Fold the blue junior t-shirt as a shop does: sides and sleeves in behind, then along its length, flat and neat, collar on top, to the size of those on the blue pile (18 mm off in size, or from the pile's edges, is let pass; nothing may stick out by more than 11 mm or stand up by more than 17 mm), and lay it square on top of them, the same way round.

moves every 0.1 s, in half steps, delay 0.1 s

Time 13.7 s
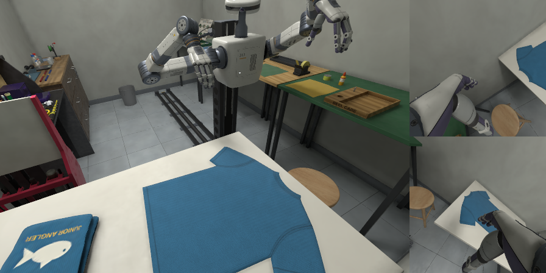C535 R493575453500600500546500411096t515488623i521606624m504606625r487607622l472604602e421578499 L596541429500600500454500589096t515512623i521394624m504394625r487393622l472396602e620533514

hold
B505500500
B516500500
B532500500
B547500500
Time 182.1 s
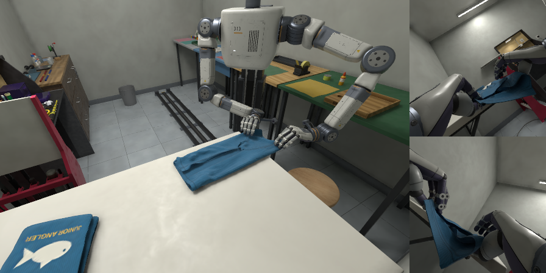C535 R544638435465541416485409462031t515525624i521571625m504571625r488568622l472569610e495620527 L571637419420557484556582511000t509461625i517448626m504446627r487452622l472451609e659560443

R500500500505500497500t500502501i500497501m500496501
R500500500505500497500t500507501i500494500m500496500r500495500l500494500
R500500500505500497500t499502501i500496500m500495500r500495500
R501502502505500497500t499504500i500494500m500494500r500495500l500494500
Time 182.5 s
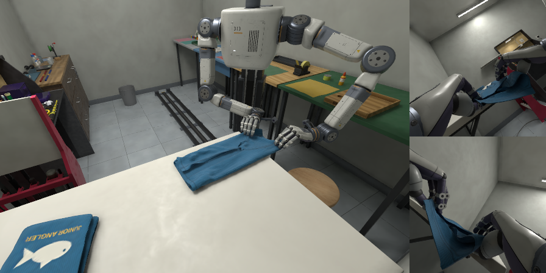C535 R544638435466544417483410460021t516529624i521565626m504565626r488563622l472564610e495621527 L571637419420557484556582511000t509461625i517448626m504446627r487452622l472451609e659560444

R501502502t500505500i500495500m500495500r500495500
R500502500504500500500i500495500m500495500r500497500
Ri500498500m500498500r500497500l501498500e497498495
R500502500t501509497i499495498m500497499r500495500l501496500
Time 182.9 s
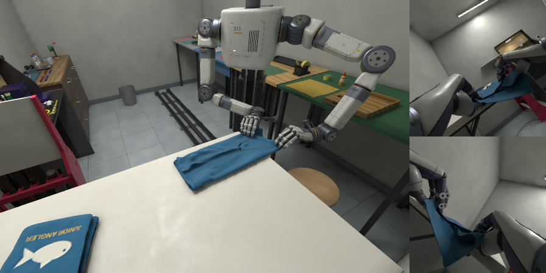C535 R544638436466546418482411457009t515535625i521558625m504559625r488557622l472558610e495621528 L571637420420557484556582511000t509461625i517448626m504446627r487452622l472451609e659560444

Rt501517494i499490497m500494498r500495500l500495500
R499502503t502521491i499488495m500493497r500496500
Ri499488496
Rt502519492
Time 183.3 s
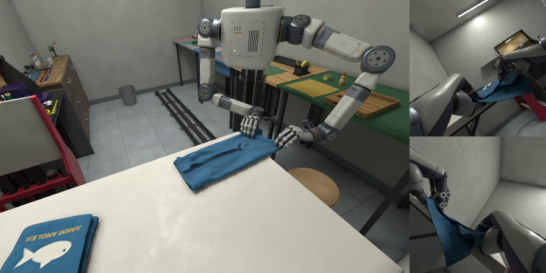C535 R544638436466547418482412457003t515539624i521556625m504557625r488552622l472554610e494620527 L571637419420557484556582511000t509461625i517448626m504446627r487452622l472451609e659560443

R500500500
Rr500499500l500499500
Ri500487495
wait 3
R503494501t502519492 L503490501
R504488503 L504482503
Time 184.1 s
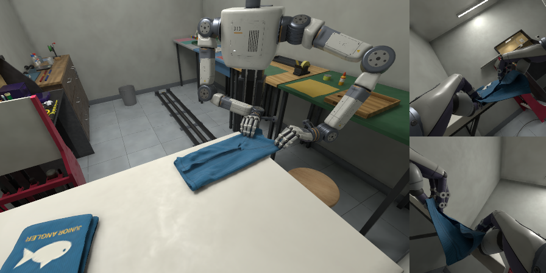C535 R544638436466547418482412457002t515539624i521556626m504556625r488551622l472552610e494620527 L571637420420557484556582511000t509461625i517448626m504446627r487453622l472451609e659560443

R507482505501500497500 L504472503
R507480505 L504470503502500499500
R507478505501500497500 L505466502501500497500
R506478503501500497500 L505464502503500496500
